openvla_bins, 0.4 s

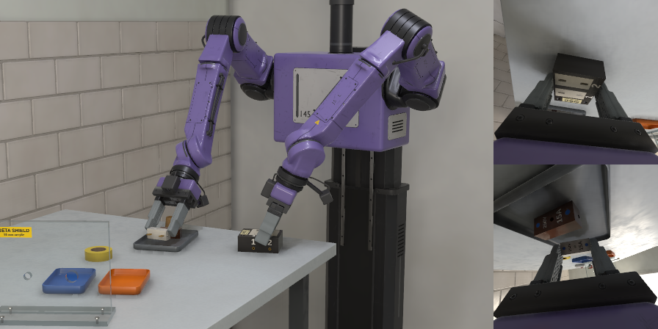R -191 143 1850, -32 81 -50, 89 7 -45, 49. L 41 153 1819, -40 89 23, -18 17 -97, 70. Camera 494, 0 -99 -17

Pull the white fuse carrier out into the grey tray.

129 134 128 130 128 129 178 128 128 128 128 128 128 161
